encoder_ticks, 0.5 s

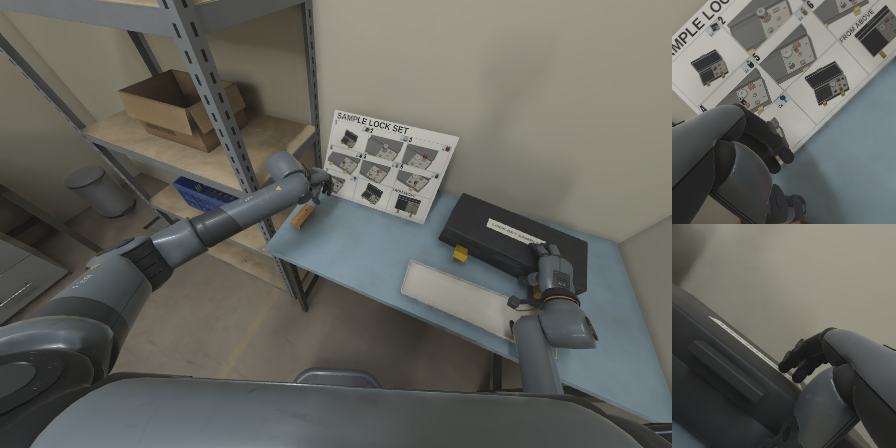R joints -25 16 17 98 -27 -1 49, 455 -544 64, 62 -26 -74, 68 -28 67, 77, tips 16 -1 123, 28 93 125, 6 93 125, -13 41 67. L joints 43 39 -53 91 42 -50 25, 661 73 101, 7 -4 -100, -84 53 -8, 34, tips 17 -22 123, 26 -72 125, 6 -72 124, -15 -72 121. Torso joints 696. Base. Camera 123 3 644, 61 3 -79, 4 -100 0
1762,2226,2246,3165,1743,2038,2611,77,16,-1,123,28,93,125,6,93,125,-13,41,67,2543,2496,1447,3084,2522,1481,2328,34,17,-22,123,26,-72,125,6,-72,124,-15,-72,121,696,0,0,2048

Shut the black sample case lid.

1678,2159,2264,3237,1734,2094,2591,64,18,9,124,28,93,125,6,93,125,-13,40,66,2545,2490,1445,3080,2518,1480,2330,34,17,-22,123,26,-72,125,6,-72,124,-15,-72,121,696,0,0,2049
